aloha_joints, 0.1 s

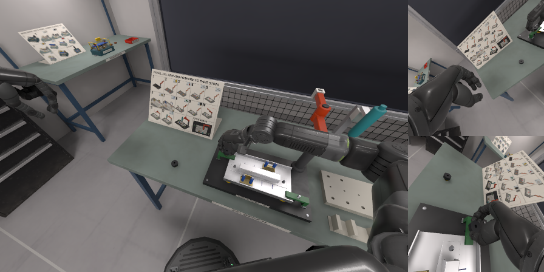R joints 60 57 -76 111 61 -47 17, 450 -175 86, 1 3 -100, 76 65 2, 22, tips 12 29 124, 24 64 125, 7 66 125, -10 43 56, -22 42 51. L joints 70 64 -31 97 90 -94 -7, 452 359 370, 0 0 -100, -82 57 0, 12, tips 15 -33 125, 24 -60 126, 6 -61 125, -10 -40 66, -22 -39 60. Torso joints 374. Base. Head -9 47. Camera 71 -11 616, 67 -11 -73, -15 -99 0
[1.220, 1.121, -0.542, 1.695, 1.568, -1.645, -0.117, 0.13, 0.015, -0.033, 0.125, 0.024, -0.060, 0.126, 0.006, -0.061, 0.125, -0.010, -0.040, 0.066, -0.022, -0.039, 0.060, 1.052, 0.999, -1.334, 1.939, 1.072, -0.823, 0.288, 0.23, 0.012, 0.029, 0.124, 0.024, 0.064, 0.125, 0.007, 0.066, 0.125, -0.010, 0.043, 0.056, -0.022, 0.042, 0.051, 0.374, 0.000, 0.000, 0.000, -0.155, 0.819]

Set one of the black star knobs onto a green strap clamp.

[1.221, 1.120, -0.542, 1.695, 1.567, -1.645, -0.116, 0.13, 0.015, -0.033, 0.125, 0.024, -0.060, 0.126, 0.006, -0.061, 0.125, -0.010, -0.040, 0.066, -0.021, -0.039, 0.059, 0.939, 0.951, -1.233, 2.030, 0.720, -1.043, 0.810, 0.07, 0.016, 0.057, 0.113, 0.022, 0.052, 0.121, 0.006, 0.050, 0.118, -0.011, 0.042, 0.056, -0.021, 0.041, 0.052, 0.374, 0.000, 0.000, 0.000, -0.155, 0.819]
